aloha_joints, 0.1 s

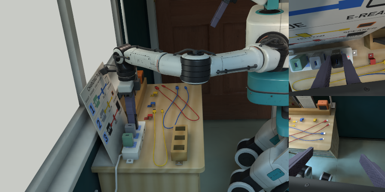R joints 118 81 -65 137 -65 95 -125, 326 -250 277, 46 23 -85, 19 -97 -16, 128. L joints 103 52 -103 80 98 -88 39, 530 359 76, 1 0 -100, 22 -97 0, 28. Torso joints 235. Camera 34 1361 709, 36 -82 -44, -93 -35 -10
[1.794, 0.913, -1.803, 1.391, 1.711, -1.536, 0.687, 0.22, 2.053, 1.409, -1.126, 2.384, -1.128, 1.660, -2.180, 1.00, 0.235]

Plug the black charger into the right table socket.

[1.791, 0.914, -1.803, 1.393, 1.709, -1.533, 0.688, 0.33, 2.052, 1.410, -1.127, 2.385, -1.129, 1.658, -2.180, 1.00, 0.235]
